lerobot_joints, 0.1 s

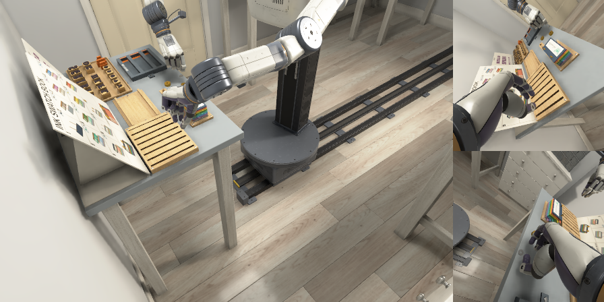R joints 98 62 -118 113 109 -38 -39, 461 -192 830, 0 0 -100, 26 97 0, 14, tips 17 27 106, 17 67 108, 7 44 74, -10 40 66, -22 39 60. L joints 79 15 -39 27 87 -90 -101, 732 168 938, 27 -17 -95, 23 97 -11, 13, tips 15 -33 125, 24 -60 125, 7 -61 126, -10 -40 66, -21 -39 60. Torso joints 621. Base. Camera 1072 717 1467, -46 -51 -72, -69 72 -6
{"right_j1.pos": 98.2, "right_j2.pos": 61.9, "right_j3.pos": -117.6, "right_j4.pos": 113.0, "right_j5.pos": 109.2, "right_j6.pos": -38.0, "right_j7.pos": -38.8, "right_grip.pos": 14, "right_thumb_x.pos": 17.3, "right_thumb_y.pos": 26.7, "right_thumb_z.pos": 106.1, "right_index_x.pos": 17.3, "right_index_y.pos": 67.3, "right_index_z.pos": 107.5, "right_middle_x.pos": 6.7, "right_middle_y.pos": 43.8, "right_middle_z.pos": 74.3, "right_ring_x.pos": -10.0, "right_ring_y.pos": 40.4, "right_ring_z.pos": 66.3, "right_little_x.pos": -21.7, "right_little_y.pos": 39.2, "right_little_z.pos": 59.7, "left_j1.pos": 79.2, "left_j2.pos": 15.1, "left_j3.pos": -39.1, "left_j4.pos": 27.3, "left_j5.pos": 87.3, "left_j6.pos": -90.5, "left_j7.pos": -101.4, "left_grip.pos": 14, "left_thumb_x.pos": 14.7, "left_thumb_y.pos": -32.7, "left_thumb_z.pos": 124.7, "left_index_x.pos": 24.1, "left_index_y.pos": -60.5, "left_index_z.pos": 125.1, "left_middle_x.pos": 6.5, "left_middle_y.pos": -61.2, "left_middle_z.pos": 125.6, "left_ring_x.pos": -9.7, "left_ring_y.pos": -39.8, "left_ring_z.pos": 66.2, "left_little_x.pos": -21.2, "left_little_y.pos": -38.7, "left_little_z.pos": 59.9, "t1.pos": 621.3, "forward.pos": 0.0, "left.pos": 0.0, "turn_left.pos": 0.0}

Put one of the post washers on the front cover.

{"right_j1.pos": 97.2, "right_j2.pos": 61.5, "right_j3.pos": -117.8, "right_j4.pos": 112.4, "right_j5.pos": 108.8, "right_j6.pos": -37.1, "right_j7.pos": -39.1, "right_grip.pos": 14, "right_thumb_x.pos": 17.8, "right_thumb_y.pos": 26.6, "right_thumb_z.pos": 105.8, "right_index_x.pos": 17.3, "right_index_y.pos": 67.5, "right_index_z.pos": 107.6, "right_middle_x.pos": 6.7, "right_middle_y.pos": 43.8, "right_middle_z.pos": 74.4, "right_ring_x.pos": -10.0, "right_ring_y.pos": 40.6, "right_ring_z.pos": 66.3, "right_little_x.pos": -21.5, "right_little_y.pos": 39.2, "right_little_z.pos": 59.6, "left_j1.pos": 79.2, "left_j2.pos": 15.0, "left_j3.pos": -39.0, "left_j4.pos": 27.1, "left_j5.pos": 87.3, "left_j6.pos": -90.5, "left_j7.pos": -101.5, "left_grip.pos": 14, "left_thumb_x.pos": 14.7, "left_thumb_y.pos": -32.5, "left_thumb_z.pos": 124.7, "left_index_x.pos": 24.1, "left_index_y.pos": -60.4, "left_index_z.pos": 125.1, "left_middle_x.pos": 6.6, "left_middle_y.pos": -61.2, "left_middle_z.pos": 125.6, "left_ring_x.pos": -9.7, "left_ring_y.pos": -39.8, "left_ring_z.pos": 66.3, "left_little_x.pos": -21.0, "left_little_y.pos": -38.7, "left_little_z.pos": 59.9, "t1.pos": 621.2, "forward.pos": 0.1, "left.pos": 0.0, "turn_left.pos": 0.0}
